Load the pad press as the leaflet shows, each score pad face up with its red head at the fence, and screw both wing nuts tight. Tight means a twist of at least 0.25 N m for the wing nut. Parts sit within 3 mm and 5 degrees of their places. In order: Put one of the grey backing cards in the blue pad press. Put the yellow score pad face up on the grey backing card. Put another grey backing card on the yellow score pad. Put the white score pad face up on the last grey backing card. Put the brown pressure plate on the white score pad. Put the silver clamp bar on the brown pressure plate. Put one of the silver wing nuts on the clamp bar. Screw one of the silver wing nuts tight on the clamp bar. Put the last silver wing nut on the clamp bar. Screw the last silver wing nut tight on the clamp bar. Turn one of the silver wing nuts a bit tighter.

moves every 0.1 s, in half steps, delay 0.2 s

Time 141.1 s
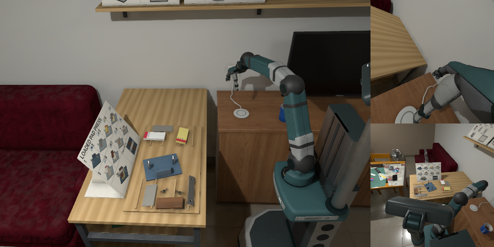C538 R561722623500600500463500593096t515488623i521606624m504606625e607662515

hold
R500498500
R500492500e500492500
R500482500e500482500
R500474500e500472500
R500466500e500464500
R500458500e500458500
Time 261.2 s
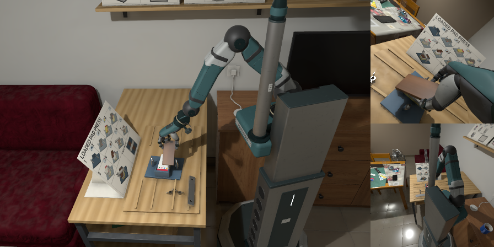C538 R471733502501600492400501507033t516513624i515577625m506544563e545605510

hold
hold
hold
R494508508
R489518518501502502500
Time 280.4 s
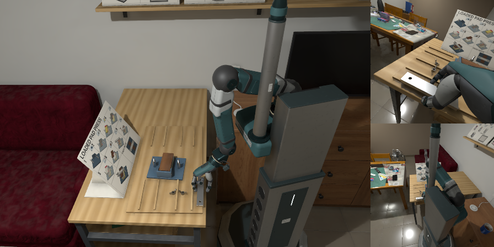C538 R509765463497592461400500507024t515520624i515574626m506543574e532630482

hold
hold
R501502502500500503500
R501502504500498506500t500505500i500493500
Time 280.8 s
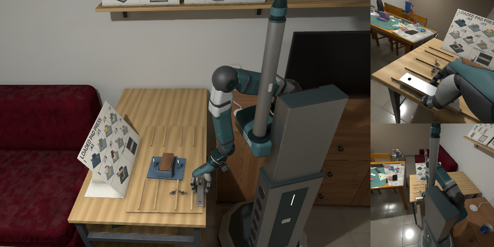C538 R507766463497592461400500507023t515521624i515574626m506543574e532631482

R500502503501498504500t500511500i500487500
R500500500t500511500i500487500
Ri500493499
Rt501502499i501494498
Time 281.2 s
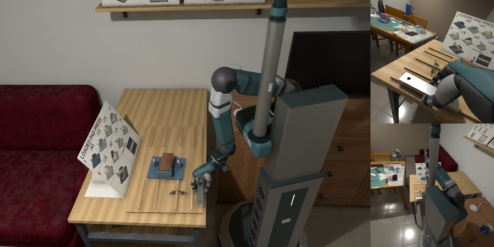C538 R507766463495592461400497506017t515525624i515569626m506543574e531632482

Rt501506498i502489497m500500498
Rt502511496i503484495m500500497
Rt501513497
Rt501514497i502485496m500500497
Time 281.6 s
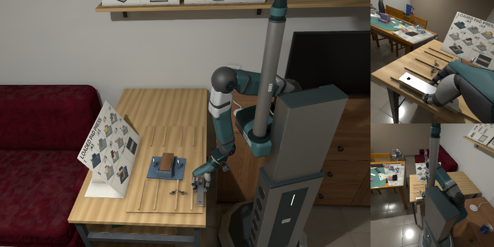C538 R507766463495592461400497506014t515526624i515566626m506544572e531632482

R500496500t501511498i501490498m500500497
R500490500t500507499i500494499m500500497
R500476500m500500497
R500464500i501493498m500500497
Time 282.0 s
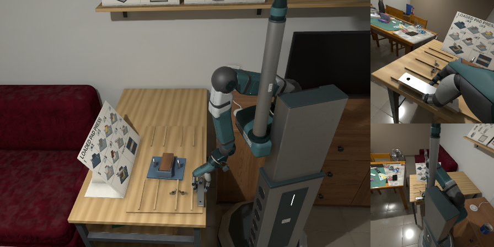C538 R507765463495592461400497506014t515526625i515566626m506544569e532631482

R500462500m500500497
R503468500t501509498i501491498
R502482499t502511498i501490498m500501498
Rt502512497i501489497m500501498
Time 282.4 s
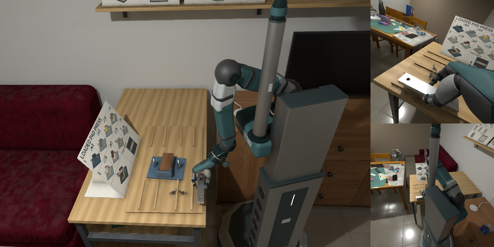C538 R507759463495592461400497506015t515525625i515566626m506544566e534626483

Rt502513497i502488497
Rt501514496i502486496
R498498501t501515496m500500499
R484494503500502500500
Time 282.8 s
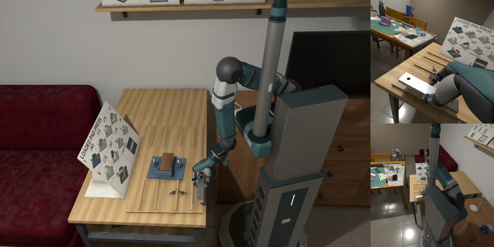C538 R508758463495592461400497506014t515526625i515566626m506545563e535623484

R467490505500506500500t501514497
R438486509500508500500
R414480511498510501500
R398476514498512501500
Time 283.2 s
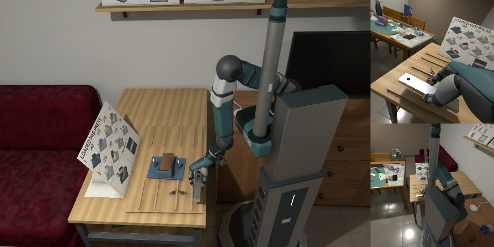C538 R502756464494592461400497509014t515526625i515566626m506545563e536622485

R393474517500512500500
R391474518500512500500
R391474518498512501500
R391474518498510501500
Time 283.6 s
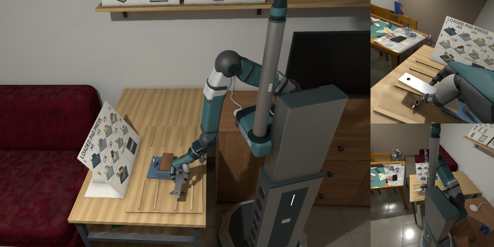C538 R477751467490592461402497518014t515526625i515566626m506545563e535620492

R391474518498510501500
R393474517498508501500
R393474517498508501500
R395474517498508501500
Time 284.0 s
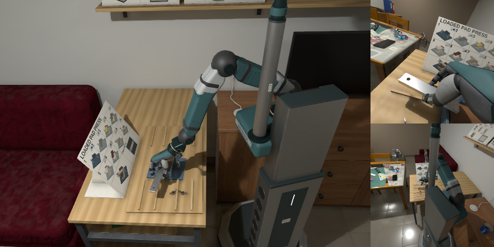C538 R456747469488591461403498525014t515526625i515566626m506545563e532622495

R404478518498506501500
R430482514500504503500
R455488510
R480492507498502501500
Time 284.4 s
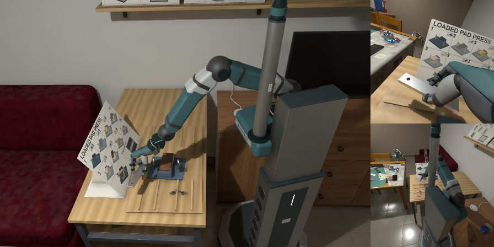C538 R435742472486591461404498530014t515526625i515566626m506545563e528629498

hold
hold
hold
R500500500
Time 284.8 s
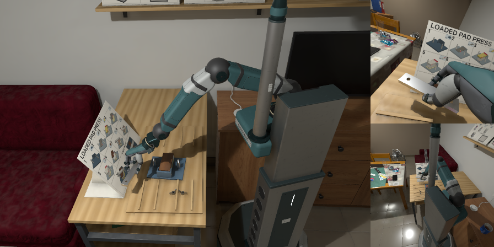C538 R431741473485591461405497531014t515526625i515566626m506545563e527631498

B495500496
B486500488
B476500479
R502498499 B467501470
R501498502 B458502461
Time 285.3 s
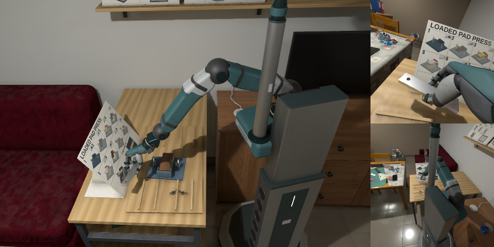C538 R431741472484591461405497532014t515526625i515566626m506545563e527631497

R501498502500500500500 B451502455
R502498499 B444503452
B438503448
B434504445
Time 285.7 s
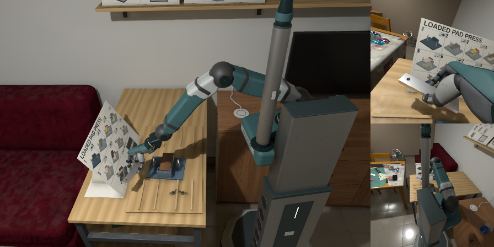C538 R433741474480591463410497543014t515526625i515566626m506545563e532631485

B432504442
Rt502515496 B431504442
B432504443
B434504444
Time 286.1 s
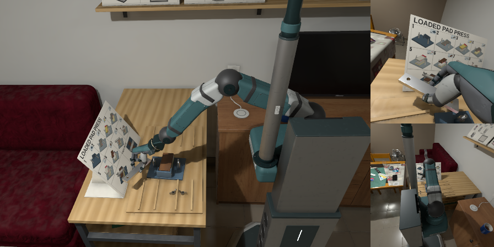C538 R436741476474591467417497556014t515526625i515566626m506545563e535631474

B436504447
B441503452
B447503457
B455502463
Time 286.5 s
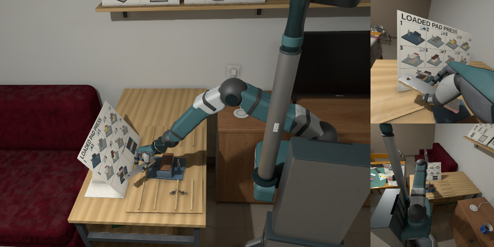C538 R439741477469591472428497570014t515526625i515566626m506545563e536631458

B462502469
B471501477
B481501485
R499498498 B491501493
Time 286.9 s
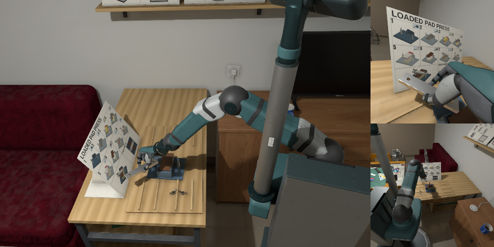C538 R441741478466591476438497578014t515526625i515566626m506545563e535631445

B496501494
B494501488
B488501476
R502498499 B481501466
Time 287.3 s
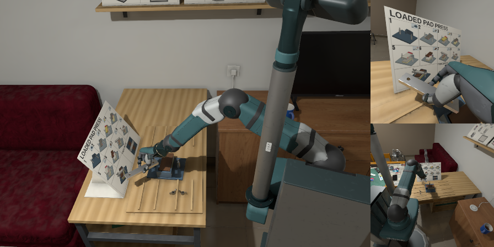C538 R441741477465591477439497580014t515526625i515566626m506545563e535631443

R503498500 B475501458
B471502451
B467502443
R501500502 B462503436
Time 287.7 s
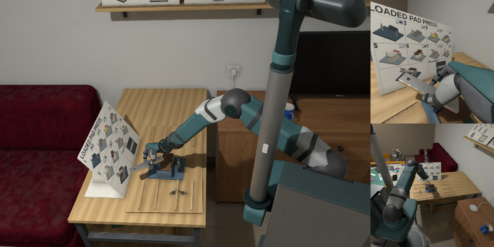C538 R448741487463591481450497586014t515526625i515566626m506545563e538631442

B459503430
B457503426
B456503424
R501498502 B455504421
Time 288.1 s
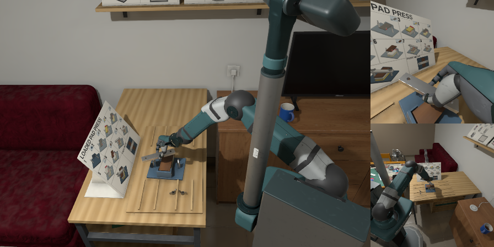C538 R461741500460591488466497594014t515526625i515566626m506545563e540631440

B456504421
B457504425
B459503430
B462503435
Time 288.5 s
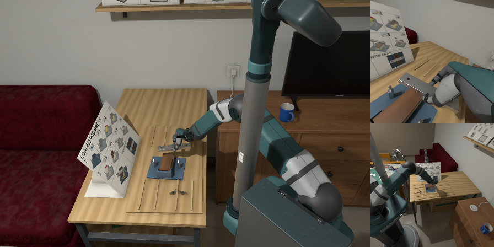C538 R482741514458591499492497600014t515526625i515566626m506545563e543631435

B466503441
B470502449
B475502459
R499498498 B481501468
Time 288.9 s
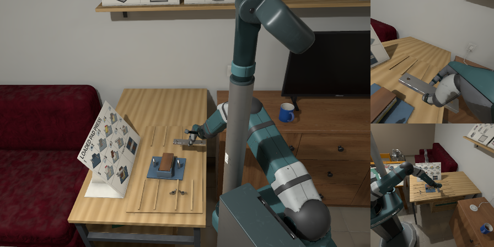C538 R499741520459591507510497599014t515526625i515566626m506545563e544631432

B486501478
R500500500 B492501487
R499500498 B495501496
B487501501
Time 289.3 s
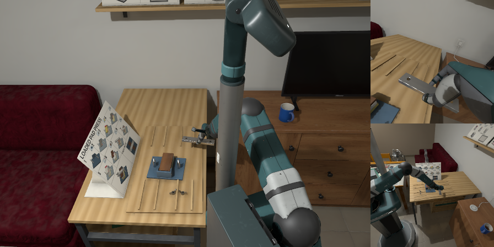C538 R508741522460591511520497598014t515526625i515566626m506545563e544631429

B472501505
B458500514
B451499520
B450499520
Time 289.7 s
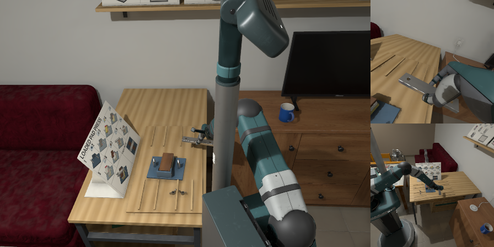C538 R502741520459591511522497598014t515526625i515566626m506545563e533631426

B456499517
B468499514
B484499510
hold
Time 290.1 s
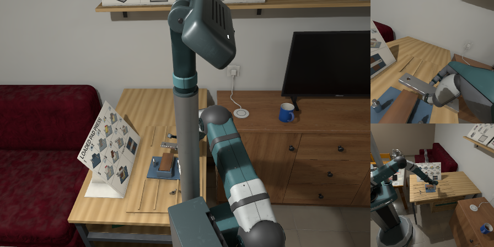C538 R476741511459591510518497598014t515526625i515566626m506545563e513631419

hold
hold
hold
hold
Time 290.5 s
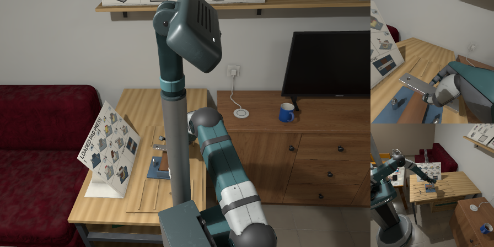C538 R472741509459591509516497599014t515526625i515566626m506545563e511631418

hold
hold
hold
hold
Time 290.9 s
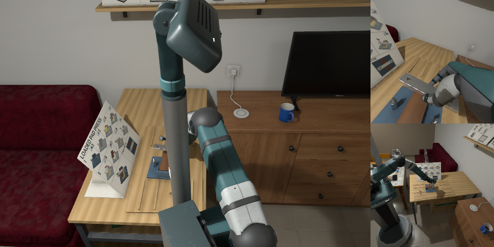C538 R472741509459591509516497599014t515526625i515566626m506545563e511631418

R495504491500498500500 B500500500
R490510482
R484518469499496498500
R480522465499494498500
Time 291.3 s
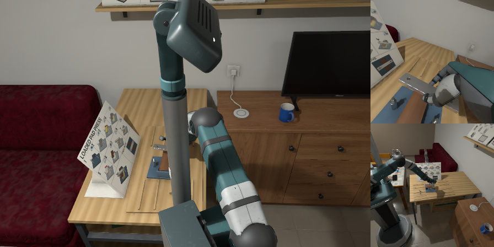C538 R471742508459591509516497599014t515526625i515566626m506545563e511631418

R481520469499494498500
R485514476
R492506485
hold
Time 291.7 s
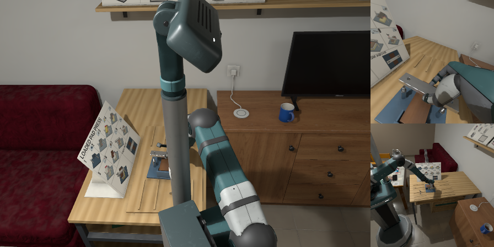C538 R468746502460591507512498599014t515526625i515566626m506545563e509632417

R499498498500500500500
hold
hold
hold
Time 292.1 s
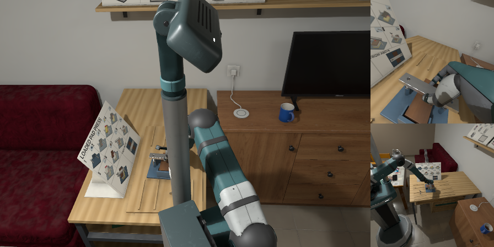C538 R467747501459591506512498599014t515526625i515566626m506545563e508632417

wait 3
R500500500
hold
R500502500
R499502498
R499506498
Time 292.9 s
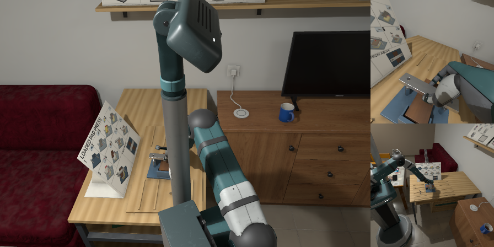C538 R467747501459591506512498599014t515526625i515566626m506545563e508632417

R500508500
R502508499
R502508499
hold
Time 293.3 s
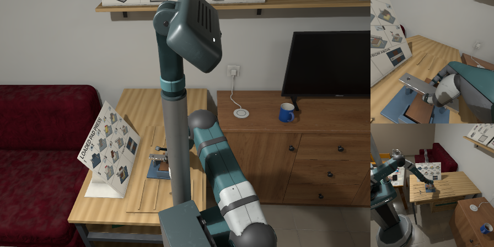C538 R466749501459591506512498599014t515526625i515566626m506545563e508633418

hold
hold
R500502500
R500508500
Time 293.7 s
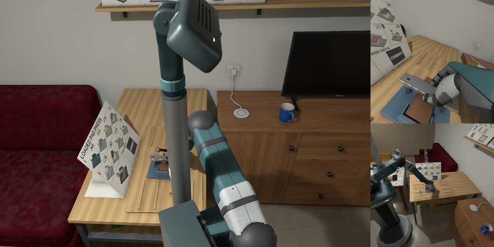C538 R467750501459591506512498599014t515526625i515566626m506545563e508634418

R500512500503500500500
R500512500
R502512499
R502508499
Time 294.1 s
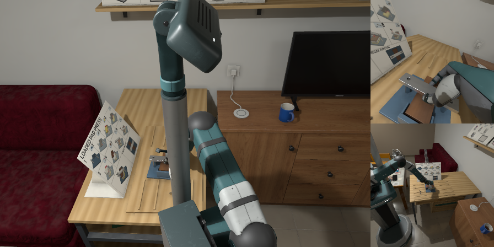C538 R467752501459591507511497599014t515526625i515566626m506545563e507636419

R502504499
hold
R499500498
hold
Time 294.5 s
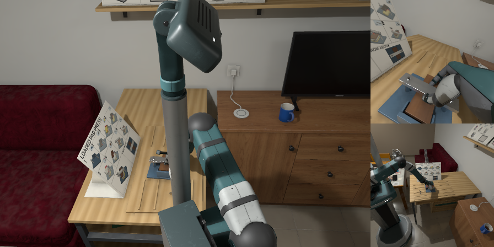C538 R467753501459591507511497599014t515526625i515566626m506545563e507637419

R500500500
Rt500514496i502487496
Rt500507499i501494499
Rt500499500i500501500
Rt500497500i500502500
Rt500495500i500504500
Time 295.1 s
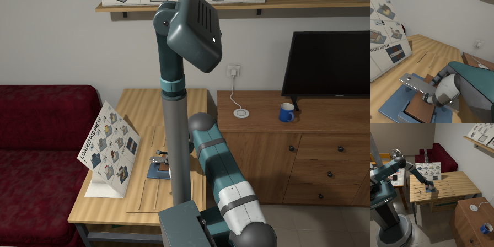C538 R467753501459591507511497599014t515526625i515567626m506545563e507637419

Rt500494500i500505499m500499503
Ri500504499m500499506
Rt499496500i500501500m500500507
Ri500499500m500500506
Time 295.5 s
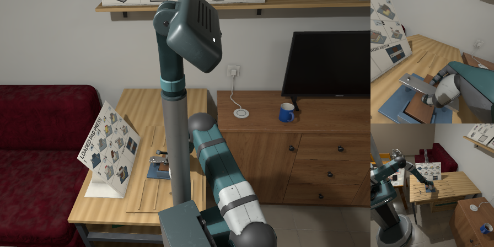C538 R467753501459591507511497599020t516523624i515571626m506545563e507637419

R500498500m500500506
R500494500t499500500i500498500
R502482496t500503500i501496500
R503466492t501508499i501492499m500500499
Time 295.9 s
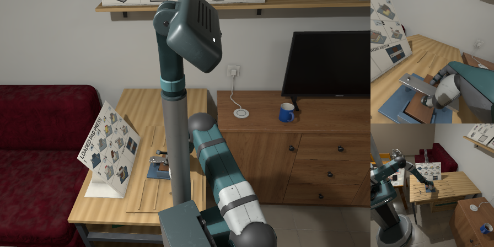C538 R467753501459591507511497599023t515519624i515572625m506544572e507636419

R507454478500498497500t500505500i500498500m500500501
R513448460499496496500t500504499i500496499m500500501
R520454438499492493500t499500500i499502500
R525468420498488489500
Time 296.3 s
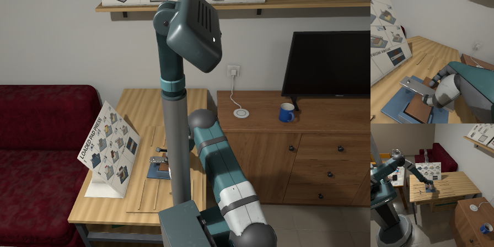C538 R468745497460591507510497599015t516525624i516567625m506543573e509627415

R529486411497484484500
R529500408497482484500
R526518414497484487500
R522540425498488489500
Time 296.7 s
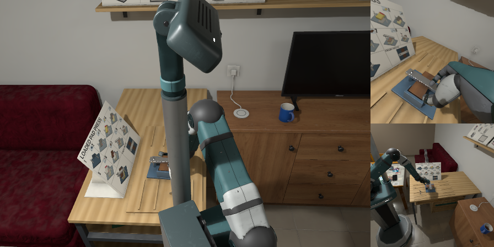C538 R473740483467594504502497600015t515525624i515568625m506544574e511617409

R517558440498490491500
R513572454498494494500
R511566467497496497500
R507546481
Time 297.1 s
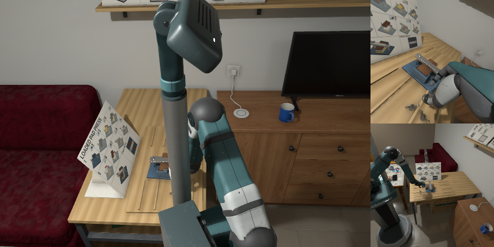C538 R479747466475597500493498600015t515525624i515568625m506544574e510616408

R504524489
hold
hold
R498500501
